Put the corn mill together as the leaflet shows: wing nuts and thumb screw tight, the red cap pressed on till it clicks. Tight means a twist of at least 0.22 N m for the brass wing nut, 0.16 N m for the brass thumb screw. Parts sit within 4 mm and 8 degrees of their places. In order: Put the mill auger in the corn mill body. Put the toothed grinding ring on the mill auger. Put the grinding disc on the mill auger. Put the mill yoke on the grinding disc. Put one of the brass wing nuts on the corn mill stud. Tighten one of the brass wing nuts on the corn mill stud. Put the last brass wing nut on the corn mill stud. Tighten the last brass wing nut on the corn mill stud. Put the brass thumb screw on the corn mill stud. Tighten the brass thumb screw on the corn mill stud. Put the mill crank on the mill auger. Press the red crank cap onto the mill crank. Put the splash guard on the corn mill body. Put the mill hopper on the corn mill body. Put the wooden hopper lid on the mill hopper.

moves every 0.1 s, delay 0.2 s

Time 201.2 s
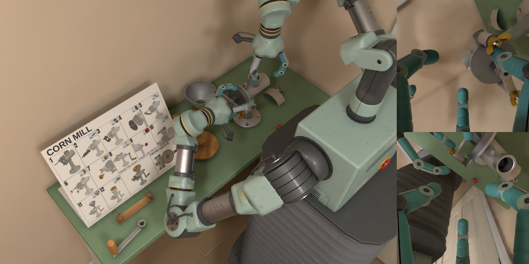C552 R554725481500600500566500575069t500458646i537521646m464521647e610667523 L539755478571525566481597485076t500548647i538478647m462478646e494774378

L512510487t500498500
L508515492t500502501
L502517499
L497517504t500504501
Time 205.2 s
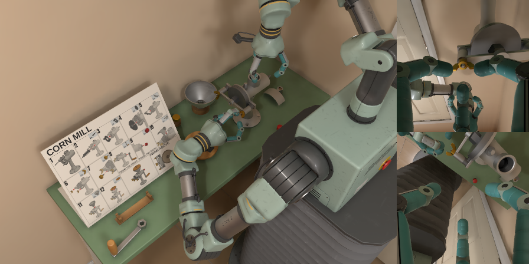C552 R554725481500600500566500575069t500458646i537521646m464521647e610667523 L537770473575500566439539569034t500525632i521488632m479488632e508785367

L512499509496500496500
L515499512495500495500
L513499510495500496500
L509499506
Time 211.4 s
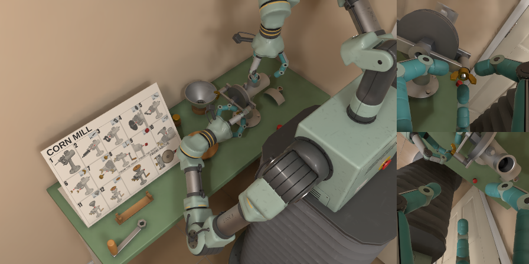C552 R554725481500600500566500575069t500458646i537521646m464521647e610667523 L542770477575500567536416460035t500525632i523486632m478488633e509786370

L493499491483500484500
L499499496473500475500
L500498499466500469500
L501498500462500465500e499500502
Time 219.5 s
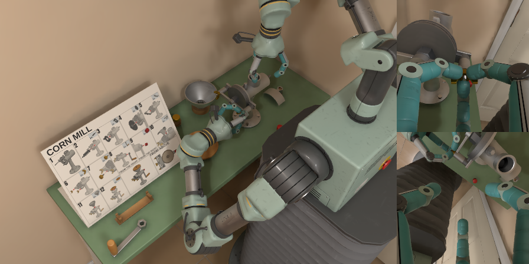C552 R554725481500600500566500575069t500458646i537521646m464521647e610667523 L542770478574501567548430447010t500514632i511497631m489494632e508785371

L501499497494501494500t500497498i495502497m506503497
L501499497492501492500t500501500i501500500m499500500
L501499497492501492500t500502500i502499500m498499500
L501499498492500492500t500504500i502498500m497499500
L501499498492500493500t500505500i503497500m496498500
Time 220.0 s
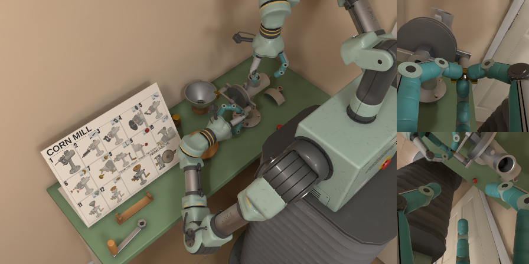C552 R554725481500600500566500575069t500458646i537521646m464521647e610667523 L542770478575501566543423452012t500515632i513497632m488493632e507785371

L501499499494500495500t500509500i509491500m491495500
Li510490500m492495500
Li509490500
Li505494500
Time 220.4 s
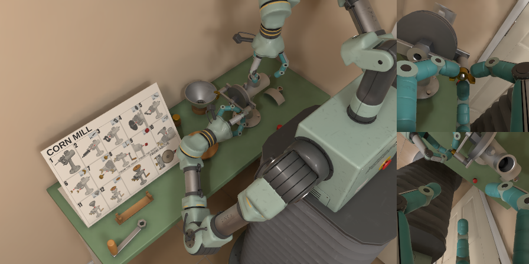C552 R554725481500600500566500575069t500458646i537521646m464521647e610667523 L542770477575501566537417459027t500523632i519492632m482490632e507785370

Li499499500
L500498498i497502500
L493498492
L486499486499500499500
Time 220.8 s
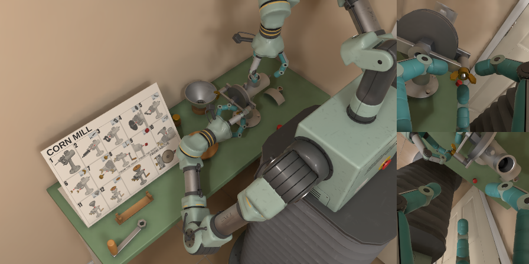C552 R554725481500600500566500575069t500458646i537521646m464521647e610667523 L542770477575501566536416459037t500526632i524485632m478488632e507785370

L487499487491500492500
L493499492482500484500
L498498497473500475500
L500499499466500470500
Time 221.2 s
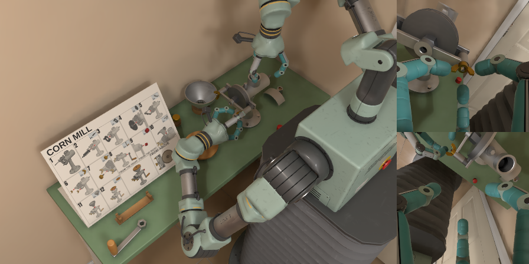C552 R554725481500600500566500575069t500458646i537521646m464521647e610667523 L538770474575501566532412464035t500526632i522487632m478488632e505783367

L501499500461499466500e498499501
L501499500458500463500
L501498499457499461500
L501498499456500460500
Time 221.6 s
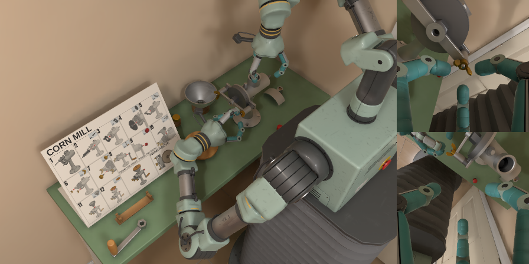C552 R554725481500600500566500575069t500458646i537521646m464521647e610667523 L537770473575501566497400505035t500526632i522487632m478488632e504783366

L501498499456500461500
L501499499456500461500
L501499499456500461500
L501499499456500461500e496497500
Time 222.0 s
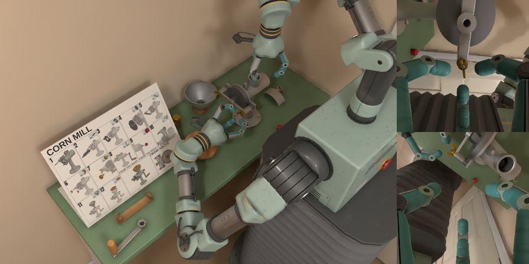C552 R554725481500600500566500575069t500458646i537521646m464521647e610667523 L537770473575500566453429553035t500526632i522487632m478488632e502781366

L500498500456500460500
L501498500456500460500
L501498499456500461500
L501499499457500462500
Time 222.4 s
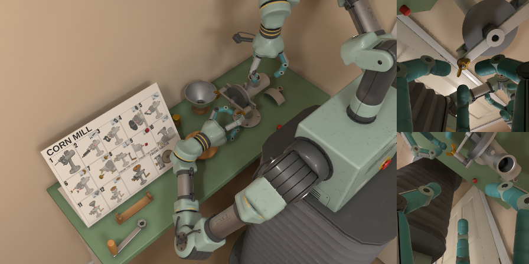C552 R554725481500600500566500575069t500458646i537521646m464521647e610667523 L537770473575500566434495575035t500526632i522487632m478488632e501780365

L501499499461500465500
L500499500465500468500
L501499500472500475500
L501498499478500481500
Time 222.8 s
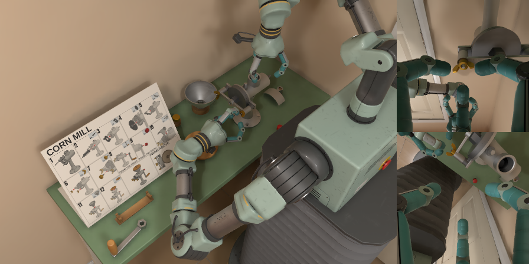C552 R554725481500600500566500575069t500458646i537521646m464521647e610667523 L537770473575500566446559560035t500526632i522487632m478488632e498777364

L501498499486500487500
L501498499491500492500
L501499500494500495500
L501499500495500496500
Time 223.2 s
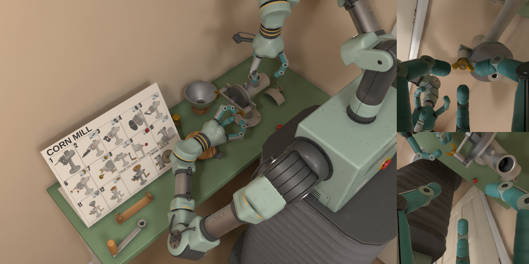C552 R554725481500600500566500575069t500458646i537521646m464521647e610667523 L537770473575500566463583542035t500526632i522487632m478488632e497776364

L501499500496500496500e502502502
L501499499496500496500
L501499499497500497500
hold
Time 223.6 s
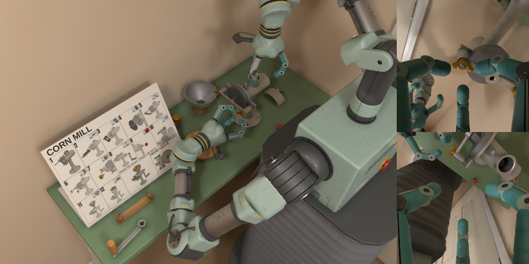C552 R554725481500600500566500575069t500458646i537521646m464521647e610667523 L537770473575500566468587536035t500526632i522487632m478488632e497776364

hold
hold
L505499503505500505500
L509499506510500509500
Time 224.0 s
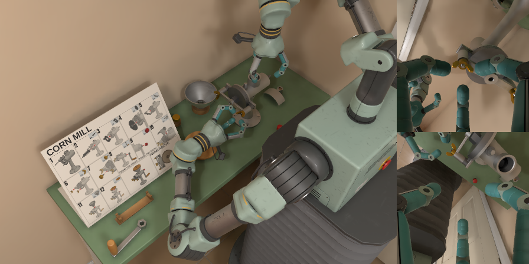C552 R554725481500600500566500575069t500458646i537521646m464521647e610667523 L537770473575500566470589534035t500526632i522487632m478488632e497776364

L512498509515500514500
L513498510516500515500
L511498509515499513500
L509499506511499510500
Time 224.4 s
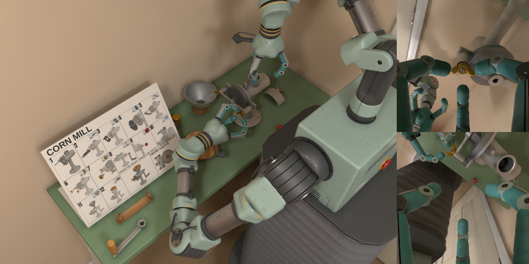C552 R554725481500600500566500575069t500458646i537521646m464521647e610667523 L540770476575500566458578547035t500526632i522487632m478488632e498778367

L505499503507500506500
hold
hold
hold
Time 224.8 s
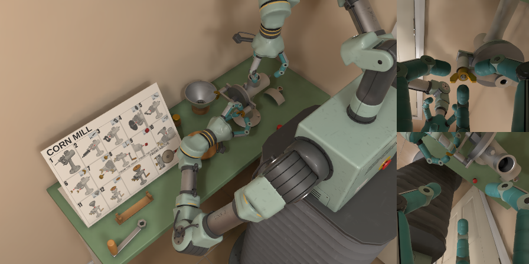C552 R554725481500600500566500575069t500458646i537521646m464521647e610667523 L542770477575500566451568555035t500526632i522487632m478488632e500779369

L501499499501499501500t500496500i497502500m503502500
L501499499502499502500m504502500
L501499499502500503500t500496500i496502500m504502500
L501498500503500503500t500497500i496502500m504502500
L501498500503500503500t500497500m504502500
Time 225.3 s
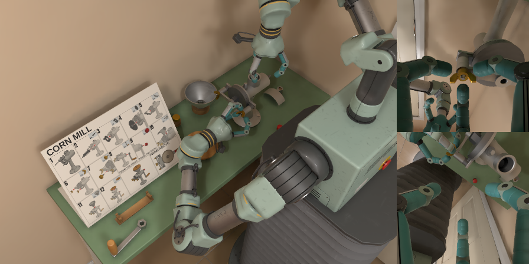C552 R554725481500600500566500575069t500458646i537521646m464521647e610667523 L542770477574500567450567556029t500522632i520489632m481489632e500779368

L502499500503500502500t500497500i497502500m504502500
L502499499503500503500t500502500i497502501m504502500
L502498499505500505500i497502501m504502500
L501498499516500515500i496502500m504503500
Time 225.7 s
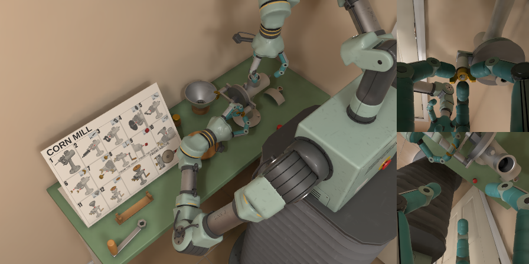C552 R554725481500600500566500575069t500458646i537521646m464521647e610667523 L542770478574500567448563558021t500519633i516491632m485491632e500779368

L501498499528500525500i495503500m504503500
L501499500537500533500m499500500
L501499500540500536500i496503500m500499499
L501499500541500536500t500494497i495503496m507503495
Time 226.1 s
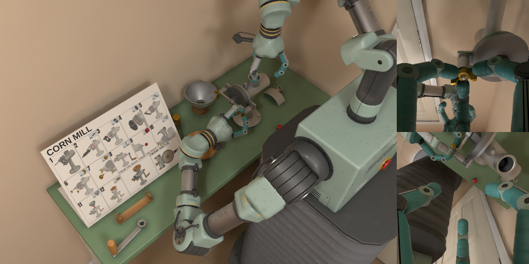C552 R554725481500600500566500575069t500458646i537521646m464521647e610667523 L542770477574500567438537569017t500523633i512493633m488494633e501780369

L501499499541500536500t500487493i488508489m516508489
L501498499540499536500t500484491i485511485m518510486
L500499499540499537500m516510487
L500498499541499537500t500483489i483512484m518511485
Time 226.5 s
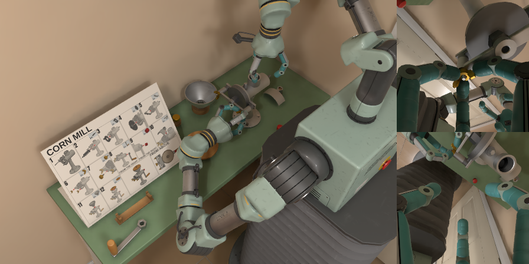C552 R554725481500600500566500575069t500458646i537521646m464521647e610667523 L542770477575499566436472572015t500522633i510493632m489494632e503782369

L500498499541500536500m519510485
L499499500541499536500t500486490i481513481m521509482
L498498500541499536500t500486489i480514479m523508480e506504504
L499498500541499536500
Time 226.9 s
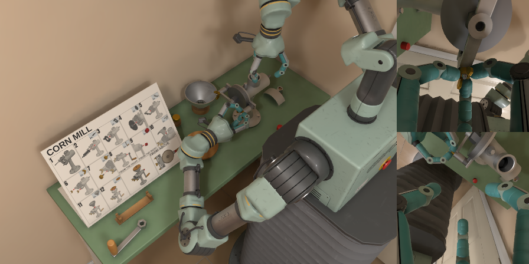C552 R554725481500600500566500575069t500458646i537521646m464521647e610667523 L543770477575500566462418543010t500515631i509492632m489499631e504783369

L499497500541499536500t500488491i481516479m524507480
L499497500541500536500m524506480
L499497499540500536500
L500497499537500533500
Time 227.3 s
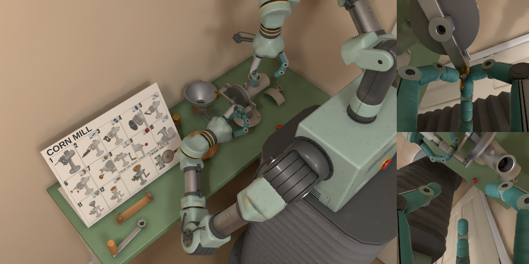C552 R554725481500600500566500575069t500458646i537521646m464521647e610667523 L542770477575500566503400496010t500515630i508491632m488500631e506784370

L500497499532500528500
L500497499525500521500
L500497499518500515500t500489492i482519478m525505479
L500497498511500509500
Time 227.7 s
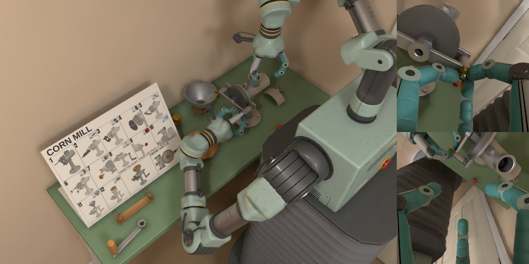C552 R554725481500600500566500575069t500458646i537521646m464521647e610667523 L542770478575500566539419456010t500515630i507489632m488500631e507784370

hold
Li483520478m526503479
hold
hold
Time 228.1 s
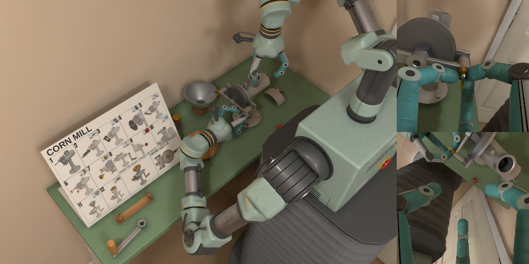C552 R554725481500600500566500575069t500458646i537521646m464521647e610667523 L542770478575500567547429447010t500514630i507489632m488501631e507784370

L500497499507501507500
L500497499514501512500
L500497499513501512500t500490493i483522477m527502478
hold
hold
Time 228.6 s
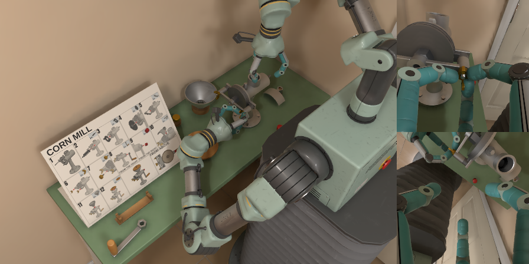C552 R554725481500600500566500575069t500458646i537521646m464521647e610667523 L542770478575500566553441440010t500514630i507489632m488501631e507784370

hold
L501497498498501497500t500492495i484516482m522503482
L501497498494501494500t500497498i495507495m508501495
L501497498491501491500t500501500i501500500m499500500
L499497497491500491500t500502500i502499500m498499500
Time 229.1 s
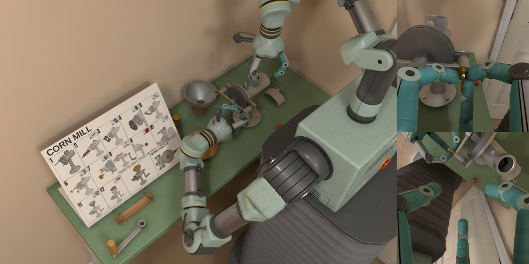C552 R554725481500600500566500575069t500458646i537521646m464521647e610667523 L542770478575500566553440440010t500514630i507489632m488501631e507784370

L491498490493500494500t500504500i503499500m497498500
L483499483t500505500i504498500m497497500
L478500479t500507501i509498500m493492500
L480500481t500504502i509500500m494491501e495495486
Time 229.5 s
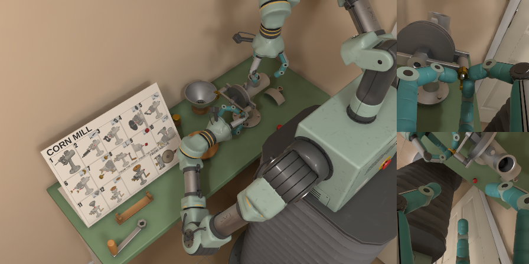C552 R554725481500600500566500575069t500458646i537521646m464521647e610667523 L540770476575500566547430447016t500517630i509488632m485500631e505783368

L487499487m496492501
Lt500501501i504501500
hold
Li501501500m500499500
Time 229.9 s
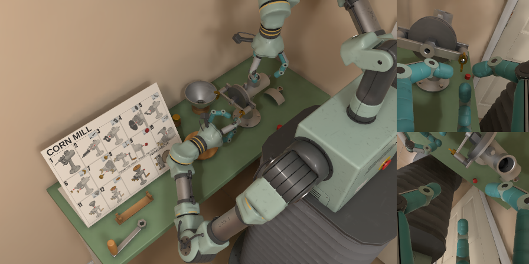C552 R554725481500600500566500575069t500458646i537521646m464521647e610667523 L533770470575500566547429447029t500522632i518487632m480490632e504782363

hold
Lt500500501i501500501
Lt500507506i506497506m494496506
Lt500523515i522488515m479487515
Lt500541515i536480515m464479515
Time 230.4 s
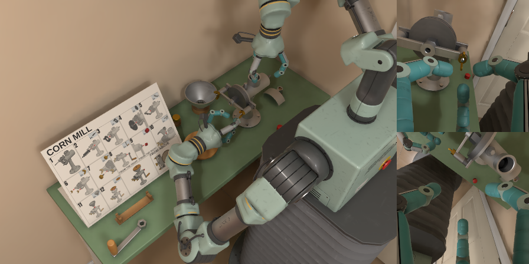C552 R554725481500600500566500575069t500458646i537521646m464521647e610667523 L533770470575500566547429447031t500523633i520488633m480489633e504782363

Lt500548507i541476507m459476507
Li527484500m473484500
Lt500517497i516491497m484491497
hold
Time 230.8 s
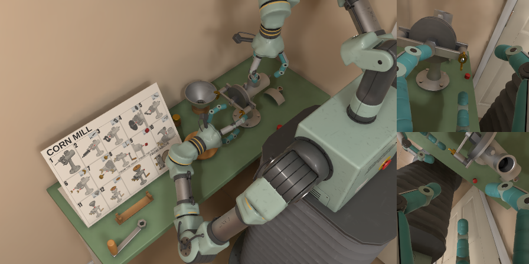C552 R554725481500600500566500575069t500458646i537521646m464521647e610667523 L534770470575500566547429447126t500572649i561465649m439465649e504782363

hold
hold
L500498500496500498500t500495500i497502500m504502500
L499497500491500497500t500487500i490506500m510506500
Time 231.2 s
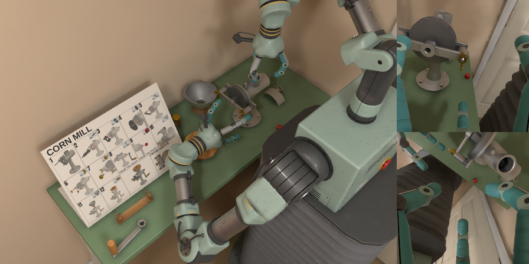C552 R554725481500600500566500575069t500458646i537521646m464521647e610667523 L534770470575500566547429447142t500582647i571459647m429460647e504782363

L498495500483499494500t500488500i490505500m510506500
L497493500477499492500t500491499i491505499m509505499
L495492500471497489500t500494500i491505500m510505500
L494491500467496488500t500495500i491505500m510506500
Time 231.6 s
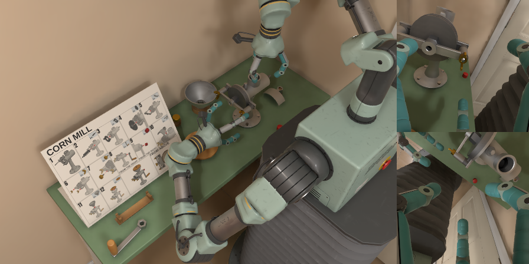C552 R554725481500600500566500575069t500458646i537521646m464521647e610667523 L533769470575505566543421457123t500569647i561465647m440466647e500779363

L494491501465494487500t500495500i490506500m511506500
L494490501464493487500t500494500i490506500m510506500
L494491501464491487500t500493500i490506500m510506500
L494491501465490487500t500492500i490506500m510506500e481480513
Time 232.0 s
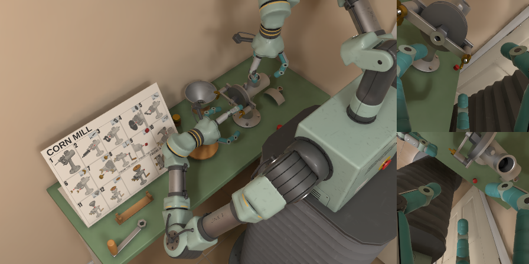C552 R554725481500600500566500575069t500458646i537521646m464521647e610667523 L530767470573521565531405495100t500562647i549472647m452472647e491771365

L495491501465488488500t500491500i490506500m510506500e483482514
L495491502465487488500t500491500i489506500m510506500
L494492502466485489500t500492500i489506500m511506500
L494493502466484489500t500489500i489506500m510505500
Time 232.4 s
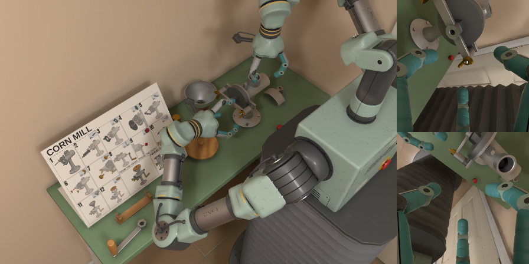C552 R554725481500600500566500575069t500458646i537521646m464521647e610667523 L528765471569537562515409539074t500551647i537479647m464479647e485764369

L494493502467482489500t500488500i495503500m505503500
L495493502467481490500t500488500i496502500m503502500
L495493503468480491500t500494500
L495493503469479491500t500493498i488507496m511507496
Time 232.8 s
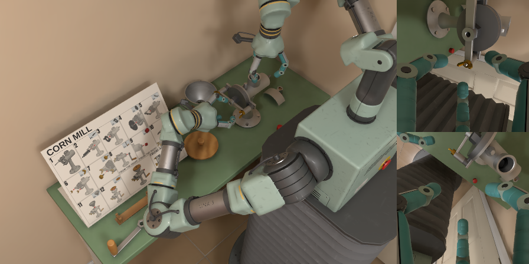C552 R554725481500600500566500575069t500458646i537521646m464521647e610667523 L525763472563553556492432573050t500538647i527485647m474485647e480757375

L495494503470477492500t500496500i499501500m501500500
L495494503470475493500t500493499i494504498m506504498
L494495503471474494500t500498501i505497502m495497502
L494495504472474494500i504498501
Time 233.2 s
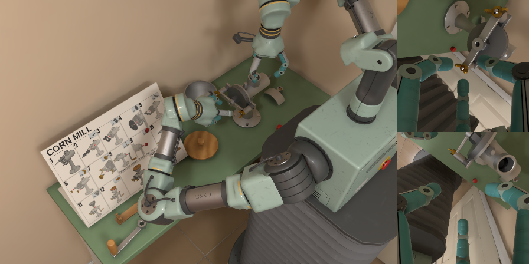C552 R554725481500600500566500575069t500458646i537521646m464521647e610667523 L522762473556567549464466587036t500530646i521488646m479488645e476751382

L492495506473473495500
L489494507474472496500i502499500m498499500e498483528
L487495509475470497500
L486496509476469498500
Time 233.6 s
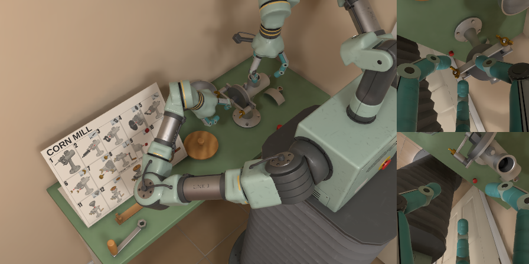C552 R554725481500600500566500575069t500458646i537521646m464521647e610667523 L519761474546579541435498576040t500528647i524486647m476486647e475744391

L486498510477469498500
L486499511477468499500
L487500512479468500500
L487501512480467502500
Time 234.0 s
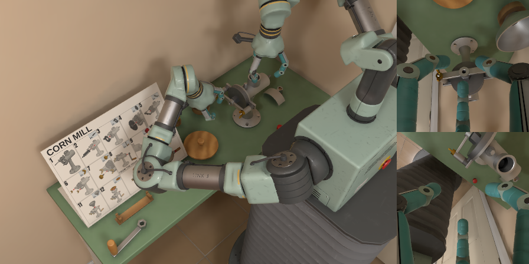C552 R554725481500600500566500575069t500458646i537521646m464521647e610667523 L513760477535588531412519544041t500528647i525486647m475486647e475738400

L486502512481466503500
L486503513482466504500
L486503513483465505500
L487504513485465506500e506479525
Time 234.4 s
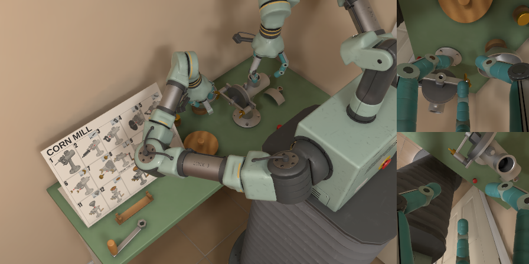C552 R554725481500600500566500575069t500458646i537521646m464521647e610667523 L508762482523595520403523499041t500528647i525486647m475486647e476731409

L487504512486464507500e506476524
L486505512487464507500e506474522
L487506512489464508500e508475523
L486508512490466509500e510478523
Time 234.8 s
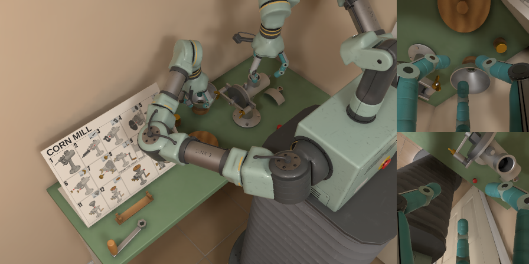C552 R554725481500600500566500575069t500458646i537521646m464521647e610667523 L502764486509599508412512455041t500528647i525486647m475486647e478724418

L482514515493474508500e512489522
L476521518496484505500
L472530520
L471535520500498501500
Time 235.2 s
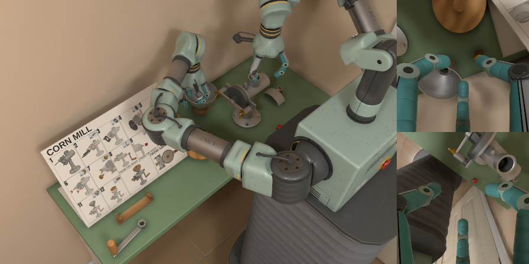C552 R554725481500600500566500575069t500458646i537521646m464521647e610667523 L496768491499600498435498424041t500528647i525486647m475486647e482718425

L475539516e514516516
L480539511e512515512
L487536505
L494530501
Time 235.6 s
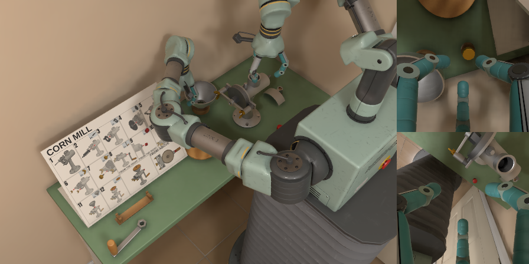C552 R554725481500600500566500575069t500458646i537521646m464521647e610667523 L486781498498600497438496422041t500528647i525486647m475486647e486723430

L498518499
hold
hold
hold
